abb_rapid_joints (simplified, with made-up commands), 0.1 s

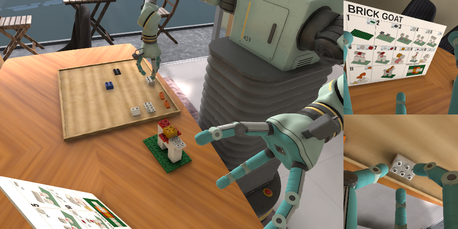R joints 104 67 -125 129 -124 82 -46, 353 -325 803, 0 0 -100, -8 -100 0, 44, tips 0 -30 147, 26 15 147, -26 15 146. L joints -37 98 38 130 -161 53 24, 539 398 1049, 92 -2 -39, 30 -57 76, 142, tips 0 82 147, 71 -41 147, -71 -41 147. Torso joints 289. Base. Camera 718 524 1345, -38 -66 -65, -88 47 4
T_ROB_R: MoveAbsJ [103.6,66.6,-124.6,129.4,-123.8,82.3,-45.9], v10, fine, tool0;
T_ROB_R: g_MoveTo 44.3;
T_ROB_R: Set_thumb [0.0,-30.1,146.6];
T_ROB_R: Set_index [25.8,15.2,146.8];
T_ROB_R: Set_middle [-26.3,15.2,146.2];
T_ROB_L: MoveAbsJ [-37.2,97.6,37.5,130.2,-161.4,53.5,23.8], v10, fine, tool0;
T_ROB_L: g_MoveTo 142.1;
T_ROB_L: Set_thumb [0.0,82.0,146.6];
T_ROB_L: Set_index [71.1,-41.0,146.5];
T_ROB_L: Set_middle [-71.1,-41.0,146.5];
Set_torso [288.9];
Set_base [0.0,0.0,0.0];

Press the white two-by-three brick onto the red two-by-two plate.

T_ROB_R: MoveAbsJ [100.2,65.8,-124.9,128.2,-125.9,79.6,-44.1], v150, fine, tool0;
T_ROB_R: g_MoveTo 44.8;
T_ROB_R: Set_thumb [0.0,-30.2,146.6];
T_ROB_R: Set_index [26.0,15.6,146.3];
T_ROB_R: Set_middle [-26.6,15.4,146.3];
Set_base [0.0,0.2,0.0];
